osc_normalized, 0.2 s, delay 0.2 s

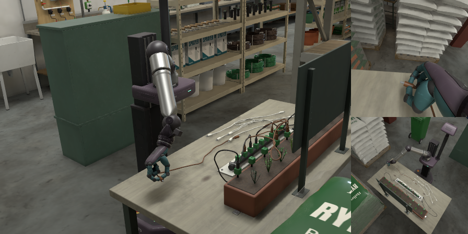R 516 -541 78, 39 -15 -91, -36 -93 0, 0, tips 17 36 106, 19 57 108, 7 45 63, -10 43 56, -22 42 51. Base. Camera 1397 -1397 845, -62 68 -38, 75 66 -6

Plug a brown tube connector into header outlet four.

[0.001, 0.078, 0.048, -0.008, -0.009, 0.013, 1.00, 0.000, 0.000, 0.000, 0.000, 0.000, 0.000, 0.000, 0.000, 0.000, 0.000, 0.000, 0.000, 0.000, 0.000, 0.000, 0.000, 0.000, 0.000]
